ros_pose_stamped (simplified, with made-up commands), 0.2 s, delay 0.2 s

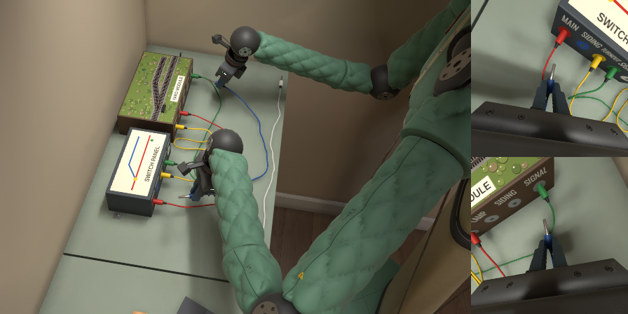R 733 -67 64, 31 -1 -95, 1 -100 1, 13. L 582 359 65, 27 16 -95, 62 -78 5, 13. Camera 211 1047 1174, 23 -60 -77, -89 -46 8
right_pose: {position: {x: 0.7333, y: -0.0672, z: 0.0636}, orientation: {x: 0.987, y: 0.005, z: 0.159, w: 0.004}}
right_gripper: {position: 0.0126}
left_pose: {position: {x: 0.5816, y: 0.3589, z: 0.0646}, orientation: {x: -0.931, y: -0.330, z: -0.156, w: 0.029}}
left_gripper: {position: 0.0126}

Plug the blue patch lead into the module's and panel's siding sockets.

right_pose: {position: {x: 0.7655, y: -0.0373, z: 0.0506}, orientation: {x: 0.975, y: 0.161, z: 0.153, w: -0.014}}
right_gripper: {position: 0.0004}
left_pose: {position: {x: 0.6270, y: 0.3586, z: 0.0523}, orientation: {x: -0.972, y: -0.174, z: -0.157, w: 0.003}}
left_gripper: {position: 0.0005}
